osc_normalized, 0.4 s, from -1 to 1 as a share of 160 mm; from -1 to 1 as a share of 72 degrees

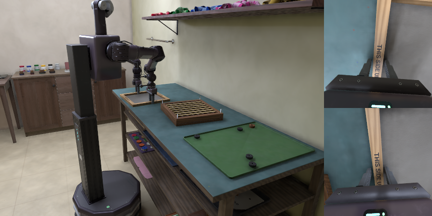R 473 67 17, 0 0 -100, 16 99 0, 39. L 519 380 19, -1 0 -100, -16 -99 0, 38. Base. Camera -523 -1446 608, 55 76 -34, 81 -59 0

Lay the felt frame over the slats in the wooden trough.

[0.003, 0.004, 0.004, 0.000, 0.000, 0.000, 1.00, 0.000, 0.003, -0.004, -0.005, -0.005, -0.001, 1.00, 0.000, 0.000, 0.000]
